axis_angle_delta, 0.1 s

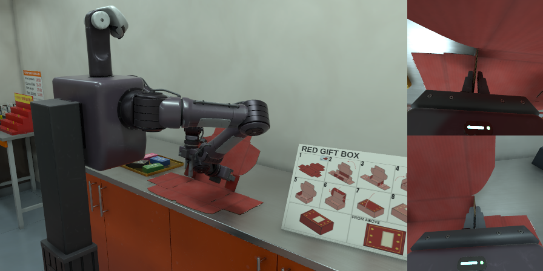R 553 -112 71, 84 1 -53, 1 -100 -1, 2. L 537 126 40, -17 0 -99, 1 -100 0, 10. Base. Camera -594 -1089 620, 69 68 -24, 70 -72 -2

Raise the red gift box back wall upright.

right position: -0.1 -0.1 -0.6; rotation: -0.50 0.87 0.01 0.8; gripper: 0.0
left position: 0.0 0.0 0.0; gripper: 0.0
base: 0.0 0.0 0.0
